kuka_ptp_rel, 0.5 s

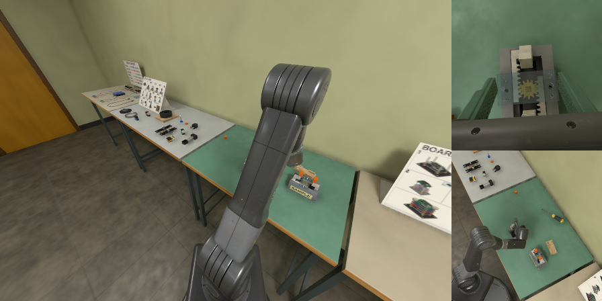R joints 39 35 102 -134 -53 -123, 518 -150 78, 37 45 -82, 78 -62 1, 75. Torso joints 443. Base. Camera -82 0 618, 79 1 -61, 1 -100 0

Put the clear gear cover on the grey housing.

PTP_REL {A1 -0.08, A2 0.97, A3 0.18, A4 -0.13, A5 1.02, A6 -0.44}
GRIP(65.1)
